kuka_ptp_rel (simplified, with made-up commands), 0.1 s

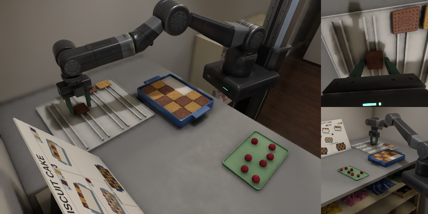R joints 1 79 18 0 83 79, 827 -74 876, 0 0 -100, -98 -18 0, 60. Torso joints 487. Base. Camera 885 628 1419, -40 -66 -64, -87 49 4

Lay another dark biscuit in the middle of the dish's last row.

GRIP(45.2)
